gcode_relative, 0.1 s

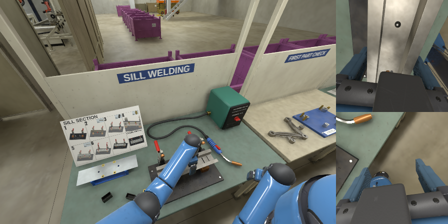R 290 -516 199, 20 -28 -94, -59 -80 11, 94. L 462 -198 148, 0 0 -100, -99 -16 0, 92. Base. Camera 114 -16 887, 74 -14 -66, -18 -98 0

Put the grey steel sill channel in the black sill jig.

T2 G91 G1 X0.4 Y0.4 Z-2.7 A0.0 B0.0 C-0.2 S80.0
